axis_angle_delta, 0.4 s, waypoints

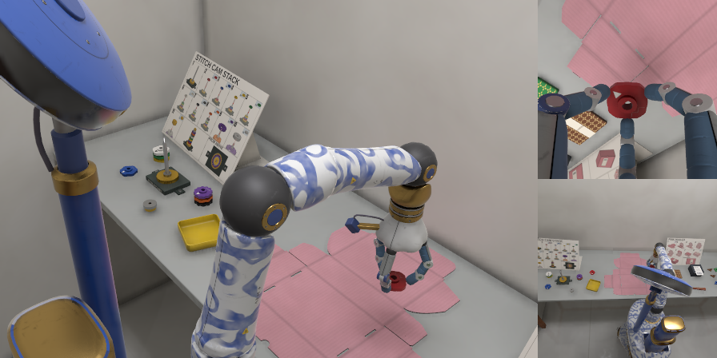R 444 -22 976, 0 0 -100, 96 27 0, 46, tips 0 -31 146, 27 15 146, -27 15 146. Base. Camera -265 -505 1719, 53 65 -54, 78 -62 2

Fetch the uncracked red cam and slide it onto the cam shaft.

position: 0.0 0.0 0.0; rotation: 0.22 0.68 0.70 0.1; gripper: 3.1; thumb: 0.0 0.5 -0.1; index: -0.6 -0.3 -0.1; middle: 0.7 -0.3 -0.2
base: 0.0 1.5 0.0
